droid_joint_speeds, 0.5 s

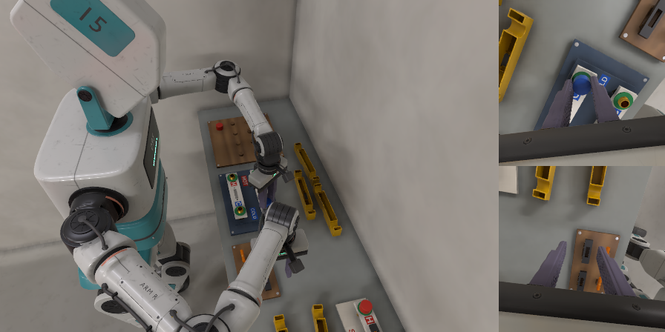R joints 89 50 -95 111 -93 85 -36, 428 -217 108, 0 0 -100, -99 -12 0, 53. L joints 83 22 -96 96 -97 82 -155, 441 61 62, 0 0 -100, -75 -66 0, 30. Torso joints 387. Base. Camera 325 -643 991, 6 68 -73, 99 -10 -2

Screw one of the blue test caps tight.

[0.00, 0.00, 0.00, 0.00, 0.00, 0.00, 0.00, 0.59, -0.04, 0.01, 0.05, 0.01, -0.03, 0.03, 1.07, 0.65, 0.000, 0.000, 0.000, 0.000]
